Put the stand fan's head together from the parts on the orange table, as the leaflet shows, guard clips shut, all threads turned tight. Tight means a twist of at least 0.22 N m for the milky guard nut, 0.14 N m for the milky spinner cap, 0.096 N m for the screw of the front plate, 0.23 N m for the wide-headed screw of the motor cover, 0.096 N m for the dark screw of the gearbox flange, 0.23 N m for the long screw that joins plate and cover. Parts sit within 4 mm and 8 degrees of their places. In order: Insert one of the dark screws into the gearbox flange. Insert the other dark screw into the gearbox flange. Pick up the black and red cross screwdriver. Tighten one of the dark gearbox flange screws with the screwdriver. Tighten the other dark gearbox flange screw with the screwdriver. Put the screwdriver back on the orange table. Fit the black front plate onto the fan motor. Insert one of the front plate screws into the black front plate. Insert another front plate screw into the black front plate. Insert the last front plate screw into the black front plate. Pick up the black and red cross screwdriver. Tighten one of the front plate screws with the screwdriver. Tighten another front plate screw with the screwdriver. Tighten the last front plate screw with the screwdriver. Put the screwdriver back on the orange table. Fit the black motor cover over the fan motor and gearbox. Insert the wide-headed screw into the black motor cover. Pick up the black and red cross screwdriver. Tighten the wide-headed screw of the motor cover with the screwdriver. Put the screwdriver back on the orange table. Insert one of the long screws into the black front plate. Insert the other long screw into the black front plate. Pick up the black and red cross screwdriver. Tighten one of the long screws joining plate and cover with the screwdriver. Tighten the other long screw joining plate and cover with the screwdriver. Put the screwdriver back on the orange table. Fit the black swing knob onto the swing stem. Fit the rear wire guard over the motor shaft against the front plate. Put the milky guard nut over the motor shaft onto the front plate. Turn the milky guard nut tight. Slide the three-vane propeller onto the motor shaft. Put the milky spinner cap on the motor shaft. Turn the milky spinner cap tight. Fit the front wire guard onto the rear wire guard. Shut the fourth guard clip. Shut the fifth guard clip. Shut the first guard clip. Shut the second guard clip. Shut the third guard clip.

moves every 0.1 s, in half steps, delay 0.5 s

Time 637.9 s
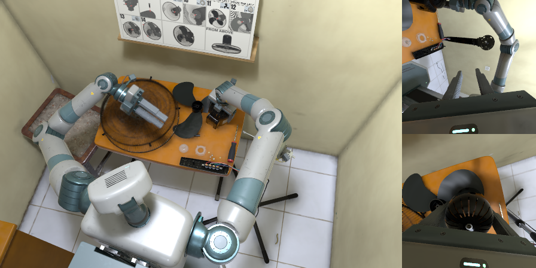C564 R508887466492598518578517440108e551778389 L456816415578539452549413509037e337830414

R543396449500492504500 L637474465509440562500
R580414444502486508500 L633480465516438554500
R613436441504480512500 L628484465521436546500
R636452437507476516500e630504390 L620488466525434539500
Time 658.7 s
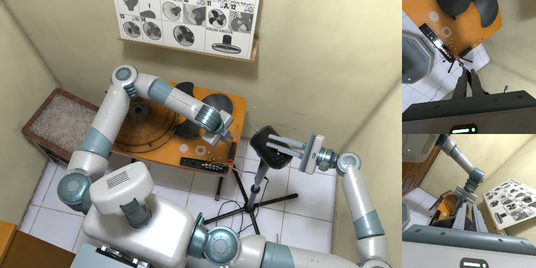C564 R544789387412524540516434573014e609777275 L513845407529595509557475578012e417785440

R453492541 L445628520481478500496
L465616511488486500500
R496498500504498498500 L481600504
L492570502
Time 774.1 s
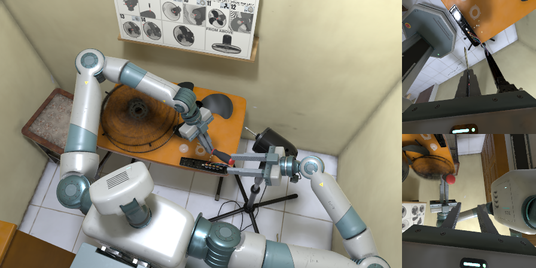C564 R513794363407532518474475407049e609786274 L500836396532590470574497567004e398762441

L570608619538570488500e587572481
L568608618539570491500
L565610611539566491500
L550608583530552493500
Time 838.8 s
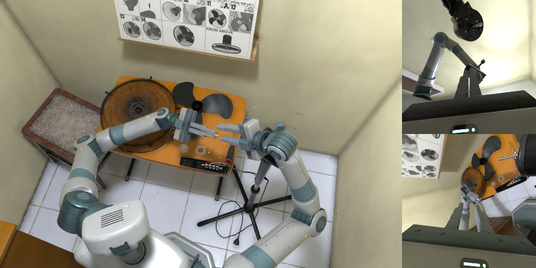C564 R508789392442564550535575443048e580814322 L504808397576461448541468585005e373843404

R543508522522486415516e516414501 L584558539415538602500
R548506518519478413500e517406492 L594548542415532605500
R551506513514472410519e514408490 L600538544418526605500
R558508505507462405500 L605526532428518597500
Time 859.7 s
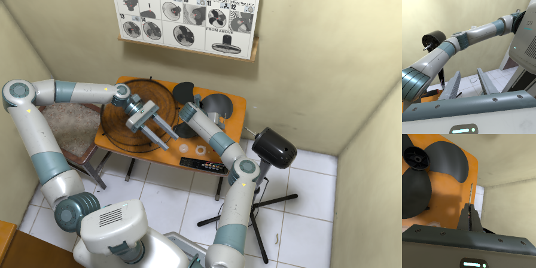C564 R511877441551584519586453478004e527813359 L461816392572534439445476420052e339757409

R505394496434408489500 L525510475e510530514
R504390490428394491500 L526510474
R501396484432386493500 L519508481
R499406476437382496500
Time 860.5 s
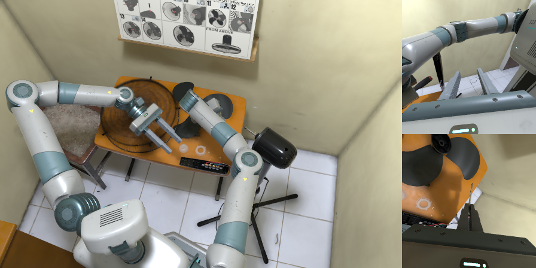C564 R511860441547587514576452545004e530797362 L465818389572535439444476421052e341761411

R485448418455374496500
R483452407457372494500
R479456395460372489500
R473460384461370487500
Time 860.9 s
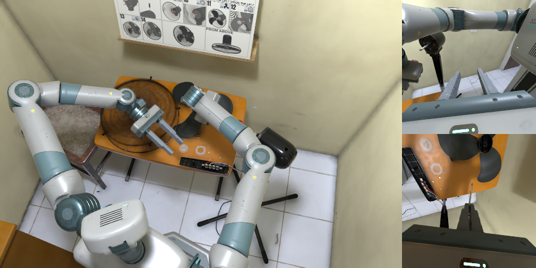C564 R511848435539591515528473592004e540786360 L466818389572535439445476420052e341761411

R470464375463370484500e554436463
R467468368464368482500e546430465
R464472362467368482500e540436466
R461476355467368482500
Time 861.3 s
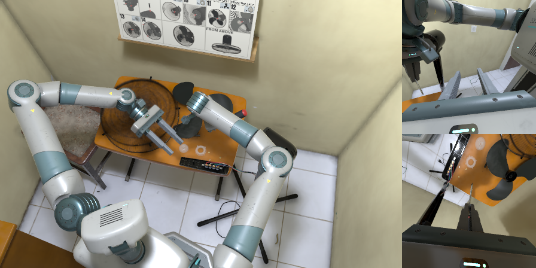C564 R508841422530594517461496592004e552779354 L466818389572534439445476420052e341761411

R460480352468370480500 L502498497
R459480350469370478500
R459482350470368476500
R461484355473374479500
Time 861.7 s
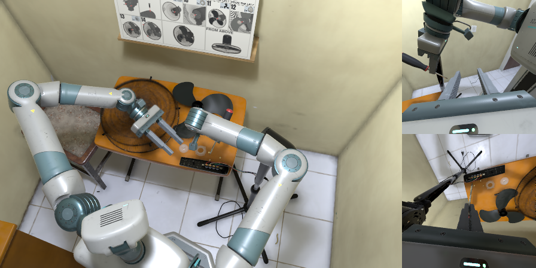C564 R503835402526595519411516543004e560769348 L466818389572534439445476420052e341761411

R472488393479408485500
R484492438488446493500
hold
L501498498
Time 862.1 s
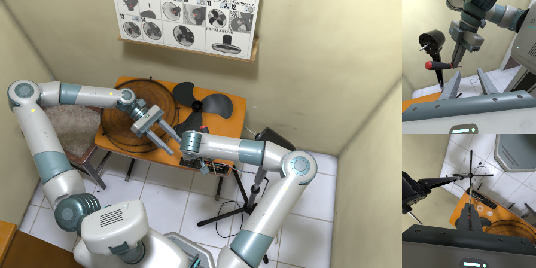C564 R496832380522595521408528471004e563763345 L466818389572534439445476420052e341761411

hold
hold
hold
hold
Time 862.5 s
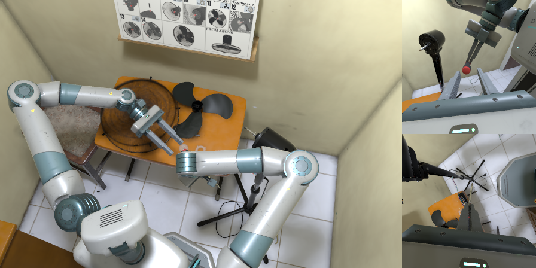C564 R493831367520596521430529435004e563760344 L466818388572535439445476420052e342761411

R499500497 L502498497
hold
L503498495
hold
R500498496 L502498497
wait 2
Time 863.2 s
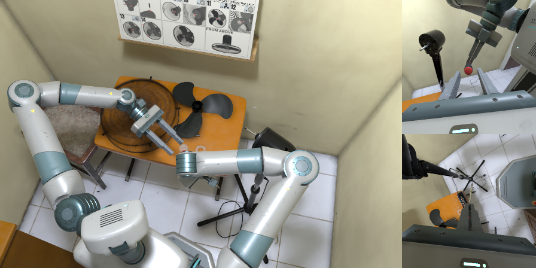C564 R493831367520596521430529435004e563760344 L466818389572535440445476420052e342761411

R499498497
L509504489e506514506
L524514477e519526514
L540522466498500499500e533532523
L549528460e544530528
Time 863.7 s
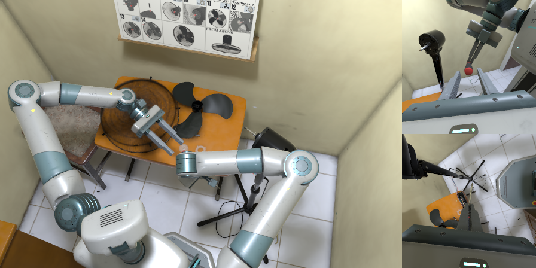C564 R492831366520596521430529435004e563761344 L466818388572535440445476420052e342761411

L554528456
L553528453
L554524451
L553524453
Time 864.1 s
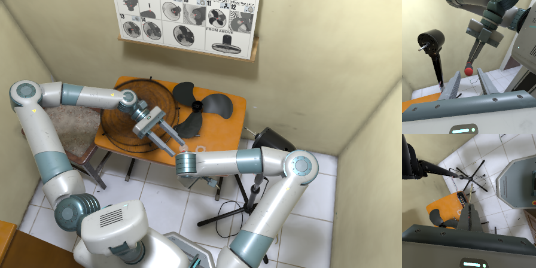C564 R492831366520596521430529435004e563761344 L469820386572534439444476421052e344764412

L554522451
L554524451
L544520459
L529512473
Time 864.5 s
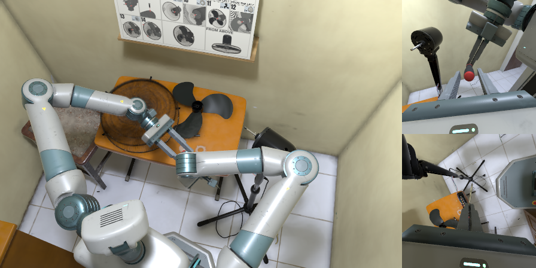C564 R492831366520596521430529435004e563761344 L477824379572534439444475421052e351767417

L514504485
hold
hold
hold
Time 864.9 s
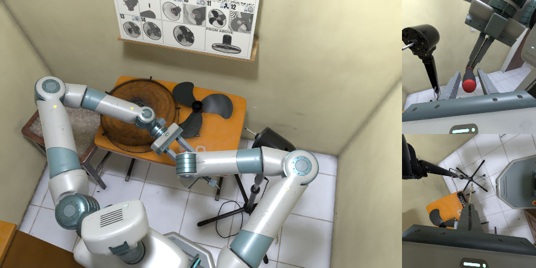C564 R492831366520596521430529435004e563761345 L486828372572534439444475421052e360770421

L501498498500500500460
L501498498500500500460
L501498498500500500466
hold
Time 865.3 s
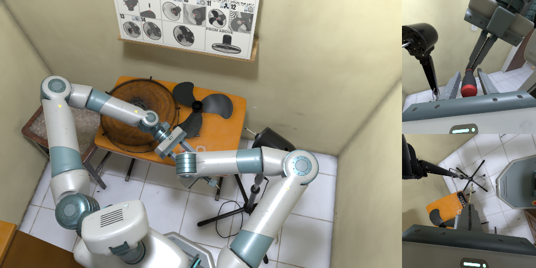C564 R492831366520596521430529435004e563761345 L487829371572534439444475421052e362771421

hold
hold
R499498497500500500518
hold
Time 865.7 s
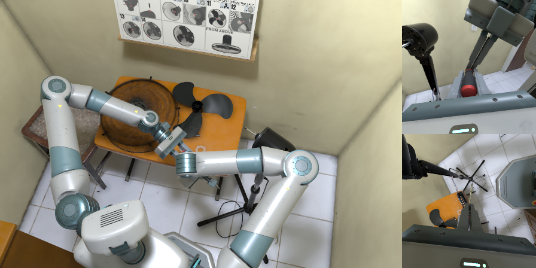C564 R492831366520596521430529435004e563761345 L487829371572534439444475421029e362771421

hold
R502498497
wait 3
R494468491
R492438486502504501513
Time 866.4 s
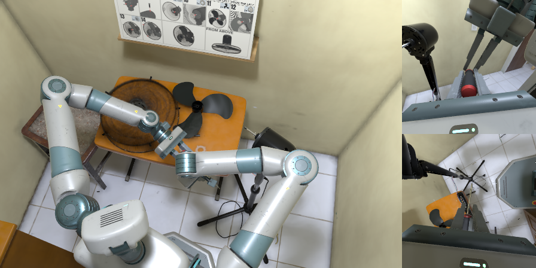C564 R492831366520596520430529435022e563760345 L487829371572534439444475421029e362771421

R506414490504528505500
R530410497506556509521
R563424513509590515500e543452447
R587440526512614519520e559468436 L503500502496500502500
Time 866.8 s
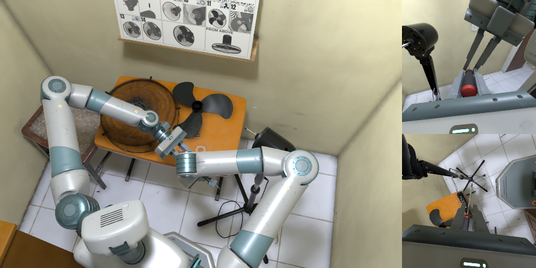C564 R492831366520596520430529435022e563760344 L487829371572534439444475421029e362771421

R604454534513628520500e568480429 L516508531469494516500
R610460536515634521521e566488428 L529514563439488533500
R612462537515636521500e561492429 L541518589413484545500
R612464537515638521519e557494432 L545518601404482548500
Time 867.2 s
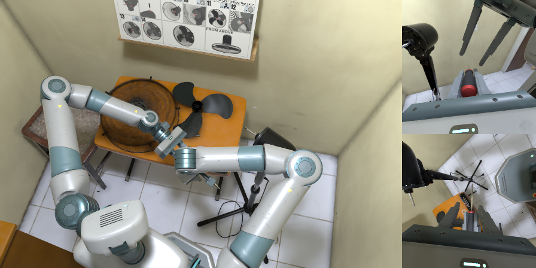C564 R495818366521596518415527454056e565751340 L487829371572533439444475421029e362771421

R613464535514638518500e549494436 L549518606400482546500
R614464533514638518508e545496439 L550516609400484544500
R612466532513638517500e538494443 L551514612403486538500
R612468532513638517500 L556512610409490533500
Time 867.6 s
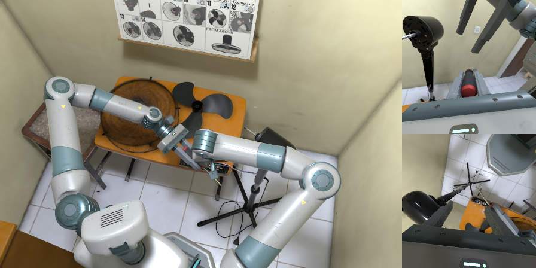C564 R512811372520597511404517523097e575748329 L491831378571527435453449428029e367774423

R613472530511638516500 L565508597431492523500
R613472530509638515500 L574504577455494515500
R612476528508640514500 L581498560
R609482526506634513500e516500470 L580496545
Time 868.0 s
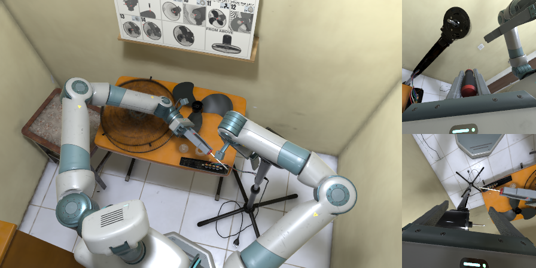C564 R529805378515599504445505584124e583747318 L498834396572508431476409465029e381782426

R589512520505610510500 L559494530
R564538514503578507500 L535494515
R536542506502544504500 L513496506
hold
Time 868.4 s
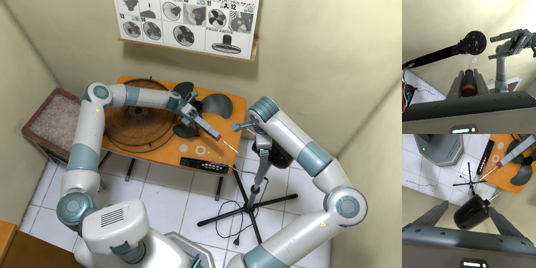C564 R547801383507600500518498598124e587747311 L509835410574495432488401494029e395790426

hold
R499502497501502498500
hold
hold
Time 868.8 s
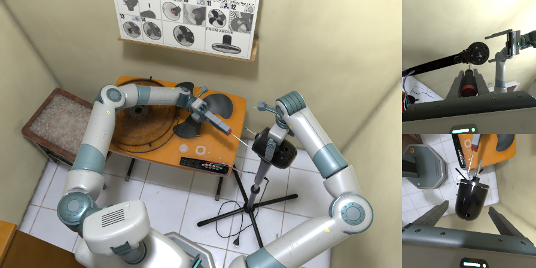C564 R559805386502600499564499577124e590749308 L517835414574495433488401495029e403792425

hold
hold
hold
R497496501 L498498499
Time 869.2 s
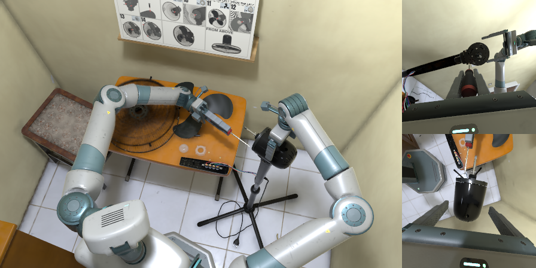C564 R560807386502600500566499575124e590750307 L517835414574495433488401495029e403792425

hold
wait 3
R498520496500502500500 L500498496472502525500
R497540493 L501498494445504550500
R497560493 L504496493421506571500e532472498
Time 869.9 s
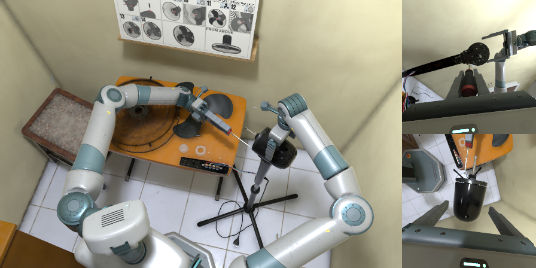C564 R560806386502600500566498575124e590750307 L517835414574495433488401495029e403792425

R499566494500502500500 L505496492417506576500e536470499
R499568497 L504498493436504557500e530476497
R499564497500502500460 Le520490498
R498546499500500500460
R498526499500500500460
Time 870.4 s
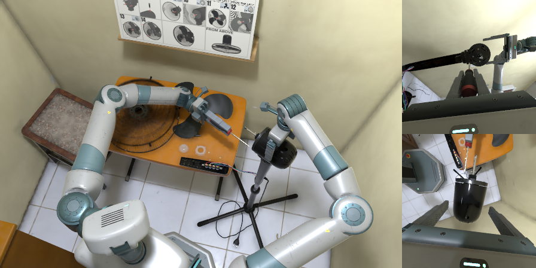C564 R560811386503600500567498574124e591752307 L517835414574495433508402517029e405790425

R498524499500500500490
R498524499500500500490
R498524499500500500490
hold
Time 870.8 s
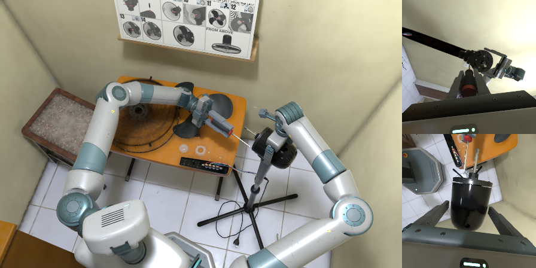C564 R560820385503600500567498574108e592756307 L518835413574495433531415541029e408787425

hold
hold
hold
hold
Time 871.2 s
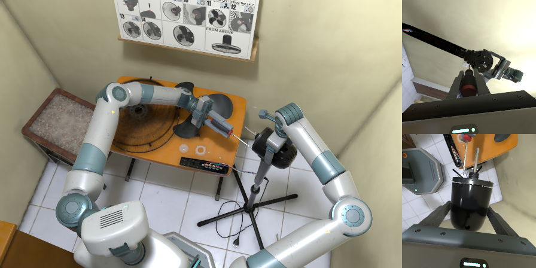C564 R560820385502600500568499574108e592756307 L518835413574495433532415542029e408787425

hold
L501498503
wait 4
R498512499
R498502499500500500514
R498498499
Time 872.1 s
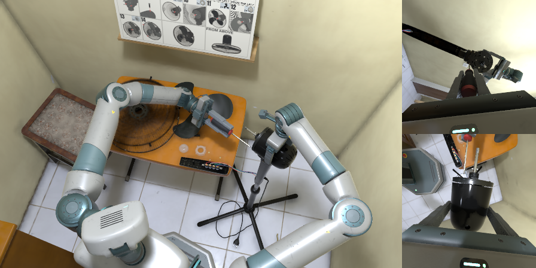C564 R560820385502600500568499574108e592756307 L518835413574495433532415542029e408787425

hold
hold
hold
hold
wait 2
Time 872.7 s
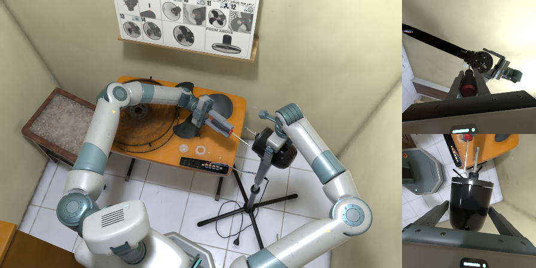C564 R560820386502600499568499574122e592757307 L518836414574495433532415542029e408787425

hold
R498512499
R500522500499500497500
R501524498
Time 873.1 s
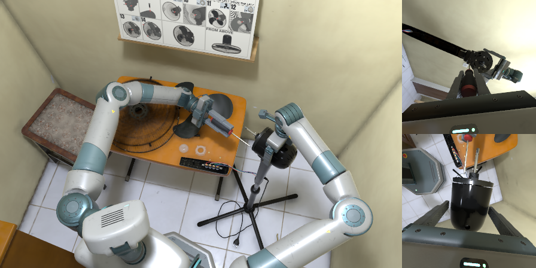C564 R560819385502600500568499574122e592756307 L518835413574495433532415542029e408787425

hold
R499504497500500500500
hold
hold
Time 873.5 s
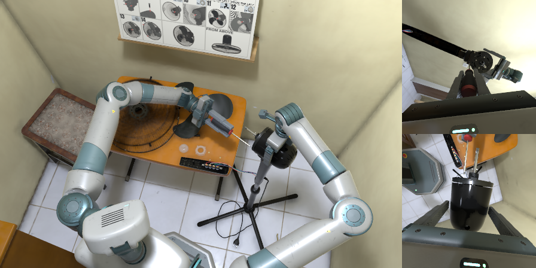C564 R560821386502600500568499574122e592757307 L518835413574495433532415542029e408787425

R498498499500500500460
R498498499500500500460
R500498500500500500460
R500498500500500500490
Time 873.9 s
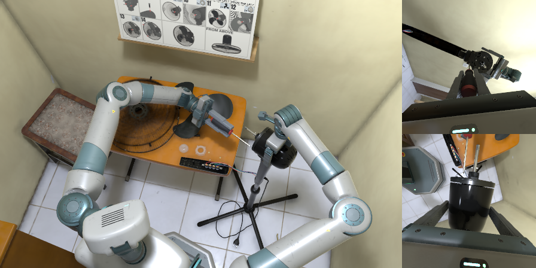C564 R560823386503600499568498574122e592758308 L518835413574495433532415542029e408787425

R500498500500500500490
R500498500500500500490
hold
hold
hold
